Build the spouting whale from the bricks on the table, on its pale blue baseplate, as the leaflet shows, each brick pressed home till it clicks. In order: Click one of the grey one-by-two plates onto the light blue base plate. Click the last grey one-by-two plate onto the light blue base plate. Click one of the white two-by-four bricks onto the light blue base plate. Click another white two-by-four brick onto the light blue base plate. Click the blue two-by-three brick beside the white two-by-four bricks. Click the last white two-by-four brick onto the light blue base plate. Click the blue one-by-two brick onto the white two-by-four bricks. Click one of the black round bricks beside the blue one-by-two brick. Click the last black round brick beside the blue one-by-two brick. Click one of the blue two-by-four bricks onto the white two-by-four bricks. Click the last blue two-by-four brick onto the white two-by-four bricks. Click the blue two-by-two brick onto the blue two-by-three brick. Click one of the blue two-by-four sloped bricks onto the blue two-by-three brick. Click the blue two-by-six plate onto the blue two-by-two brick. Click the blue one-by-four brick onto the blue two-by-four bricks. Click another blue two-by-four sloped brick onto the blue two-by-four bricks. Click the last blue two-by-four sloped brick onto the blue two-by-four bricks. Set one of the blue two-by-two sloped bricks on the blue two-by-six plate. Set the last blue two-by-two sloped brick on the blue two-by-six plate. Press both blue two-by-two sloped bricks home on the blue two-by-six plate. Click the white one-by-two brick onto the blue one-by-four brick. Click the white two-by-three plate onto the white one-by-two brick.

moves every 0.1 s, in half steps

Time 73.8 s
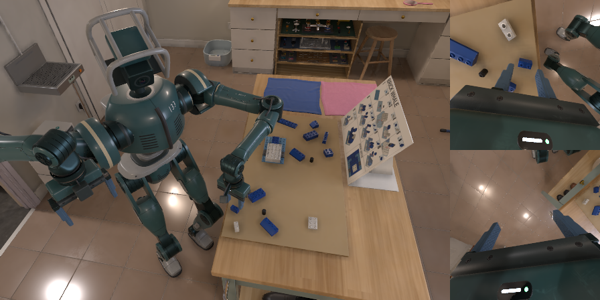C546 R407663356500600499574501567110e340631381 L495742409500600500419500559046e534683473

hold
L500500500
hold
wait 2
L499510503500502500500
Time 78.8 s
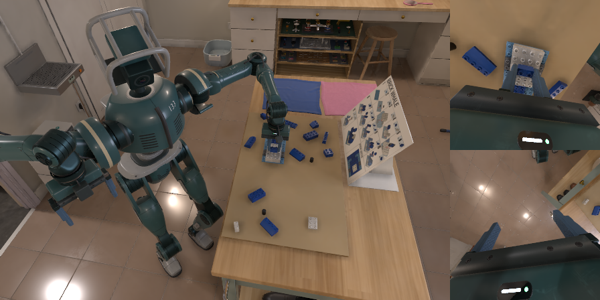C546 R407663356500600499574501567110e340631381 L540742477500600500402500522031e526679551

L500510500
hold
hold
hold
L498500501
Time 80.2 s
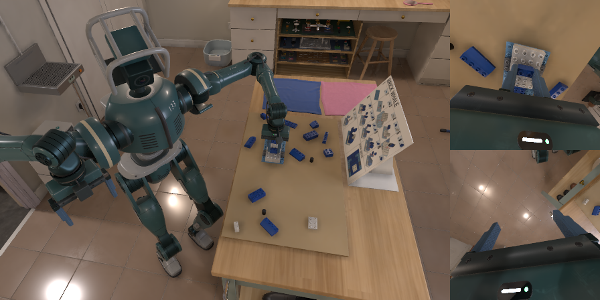C546 R407663356500600499574501567110e340631381 L540744478500600499402500521031e526679552

L500514500
L500514500
hold
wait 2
L500508500
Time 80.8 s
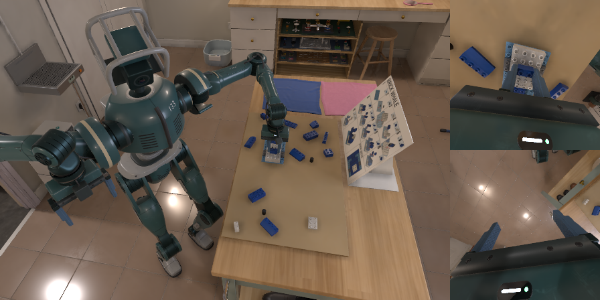C546 R407664356500600499574501567110e340631381 L540744477501600499402501521031e526680551

L500502500500500500510
L500502500500500500509
hold
hold
hold
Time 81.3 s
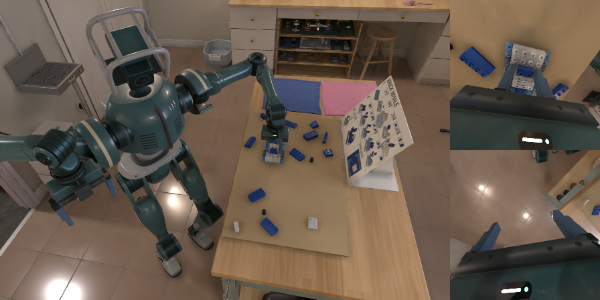C546 R407663356500600499574501567110e340631381 L540744477501600500402501521040e526680551

hold
L502486499
L505472497500496500500
L523462493500486500500
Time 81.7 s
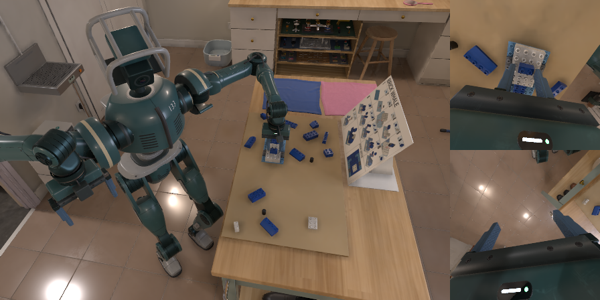C546 R407663356500600499574501567110e340631381 L541740477501600500402501519040e526679551

L548462489500474500500
L580474482500458500500
L605490473500444500490
L618500472500436500500e537498436
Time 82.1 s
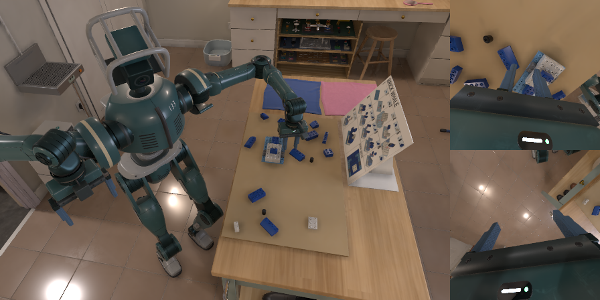C546 R407663356500600499574501567110e340631381 L559736473500600500401500485030e530679545

L619504473502436499500e535498433
L603514477502446499500e530500435
L578526481499460498500
L546530490499476498500
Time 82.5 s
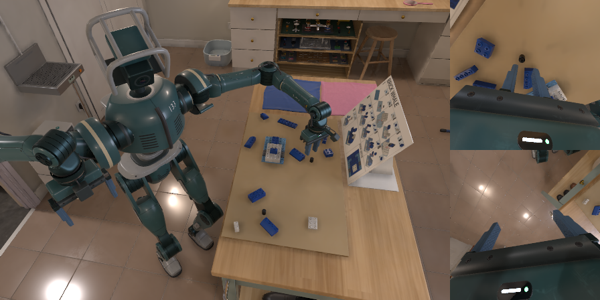C546 R408663356500600499574501567110e340631381 L579739468499600500413499451030e536680531

L521530496501488497500
L506520499
hold
hold
hold
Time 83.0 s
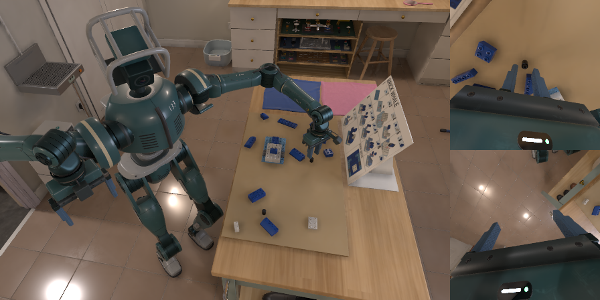C546 R407663356500600499574501567110e340631381 L580743468500600500414500449030e537681529

hold
L501508497
L504518496
L504528496
L503532496
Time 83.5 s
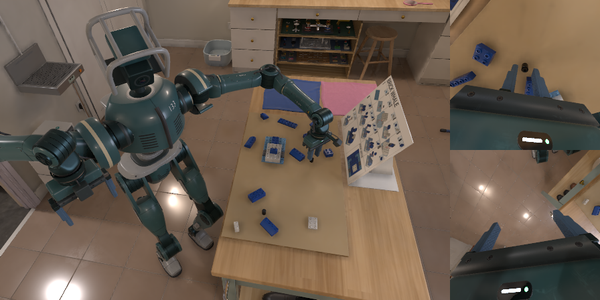C546 R408663356500600499574501567110e340631381 L581746467500600500414500449030e538682528

L500526500
L500516500
hold
hold
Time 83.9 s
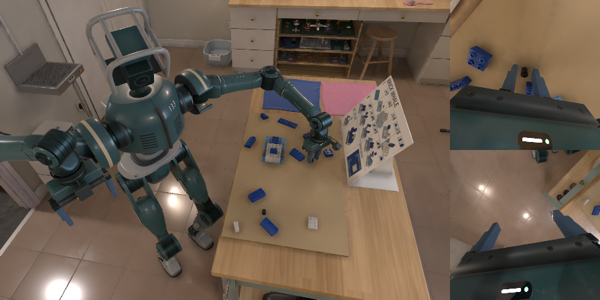C546 R407663356500600499574501567110e340631381 L581750467500600500414500449030e538683527

L500500500500500500470
hold
hold
hold
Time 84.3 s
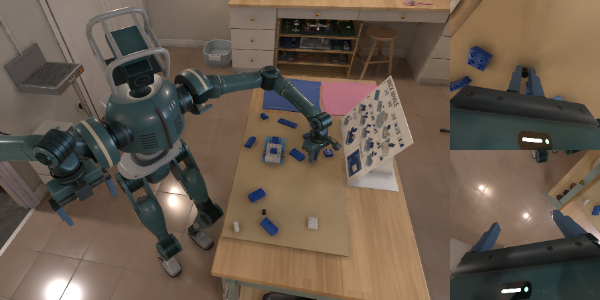C546 R407663356500600499574501567110e340631381 L581750467500600500414500449015e538683527

hold
hold
L493486504500496500500
L483468506500488500500
L454442512500470500500
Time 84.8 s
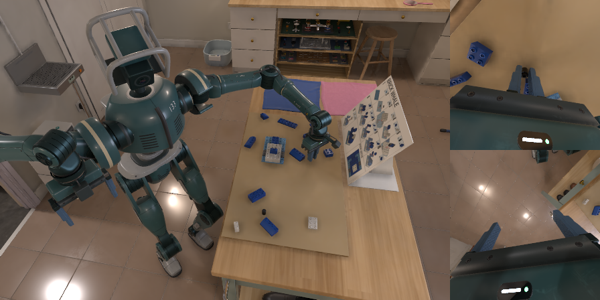C546 R408663356500600499574501567110e340631381 L579747467500600500416500445015e537682529

L424428518501448502500
L397440527501430502500
L384462532501420502500
L392482530501426502500
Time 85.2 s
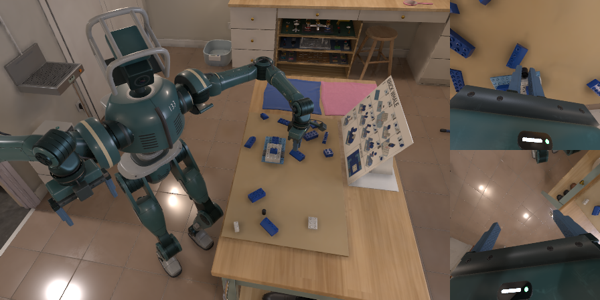C546 R407663356500600499574501567110e340631381 L560735473500600500450500413015e531679543

L415496523501440502500
L449510515501464502500
L477516507501484502500
L492512502
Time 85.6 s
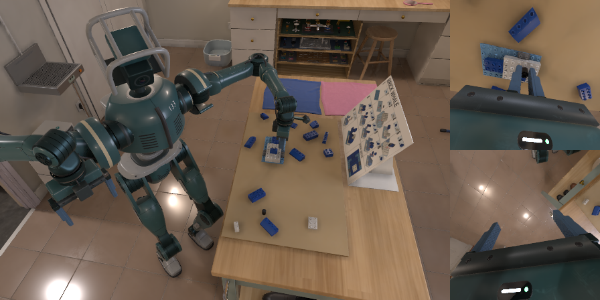C546 R407663356500600499574501567110e340631381 L548735476500600500477500403015e527679549

hold
hold
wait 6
L501508497499498498500
L501514497
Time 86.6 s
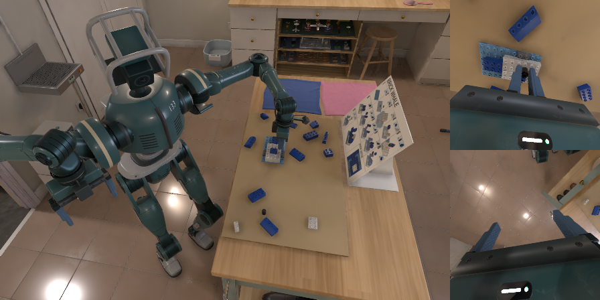C546 R407663356500600499574501567110e340631381 L547737476500600500478500402015e528679549

L501518497497500499500
L500518500
L498516501
L496514502
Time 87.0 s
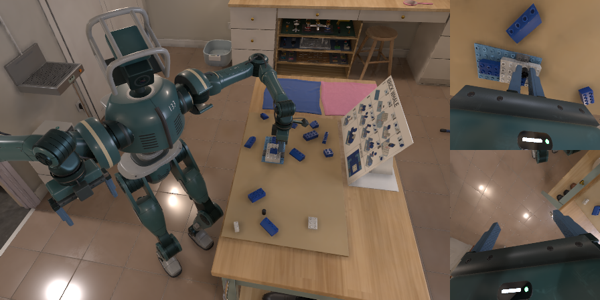C546 R407663356500600499574501567110e340631381 L547740476500600499478499402015e527680549

L498514501
L500514500
L500510500
hold
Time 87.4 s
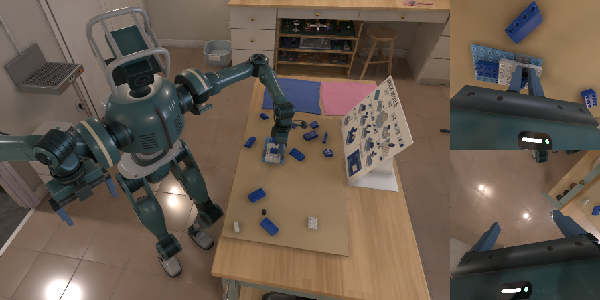C546 R407663356500600499574501567110e340631381 L547743476500600499478499402015e527680549

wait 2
L499500498
L500502500
hold
L500506500
L500510500
L500512500
